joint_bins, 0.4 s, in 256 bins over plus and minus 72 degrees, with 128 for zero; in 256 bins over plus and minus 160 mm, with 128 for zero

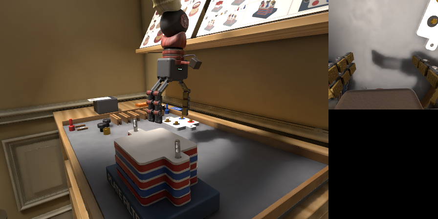R joints -21 52 20 81 1 32 -95, 597 225 85, -8 -3 -100, 90 44 -9, 132. Torso joints 434. Camera 350 -313 252, 38 90 -23, 92 -39 -4

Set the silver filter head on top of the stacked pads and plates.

118 136 125 116 121 124 75 255 128
